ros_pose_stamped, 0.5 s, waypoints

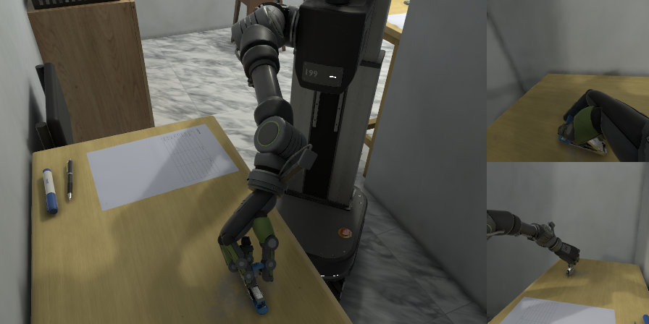R 741 60 63, 48 54 -69, 68 -73 -10, 4, tips 17 35 113, 20 61 112, 7 49 68, -12 46 61, -26 44 56. Camera 1083 180 564, -72 -30 -62, -39 92 0
pose: {position: {x: 0.7412, y: 0.0596, z: 0.0625}, orientation: {x: -0.862, y: -0.319, z: -0.347, w: 0.186}}
gripper: {position: 0.0036}
thumb: {thumb_x: 0.0165, thumb_y: 0.0355, thumb_z: 0.1130}
index: {index_x: 0.0195, index_y: 0.0612, index_z: 0.1120}
middle: {middle_x: 0.0067, middle_y: 0.0494, middle_z: 0.0685}
ring: {ring_x: -0.0121, ring_y: 0.0461, ring_z: 0.0614}
little: {little_x: -0.0260, little_y: 0.0436, little_z: 0.0564}

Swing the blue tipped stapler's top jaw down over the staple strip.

pose: {position: {x: 0.7524, y: 0.0708, z: 0.0341}, orientation: {x: -0.856, y: -0.316, z: -0.359, w: 0.195}}
gripper: {position: 0.0012}
thumb: {thumb_x: 0.0163, thumb_y: 0.0367, thumb_z: 0.1126}
index: {index_x: 0.0189, index_y: 0.0619, index_z: 0.1116}
middle: {middle_x: 0.0067, middle_y: 0.0493, middle_z: 0.0686}
ring: {ring_x: -0.0121, ring_y: 0.0460, ring_z: 0.0620}
little: {little_x: -0.0259, little_y: 0.0436, little_z: 0.0563}
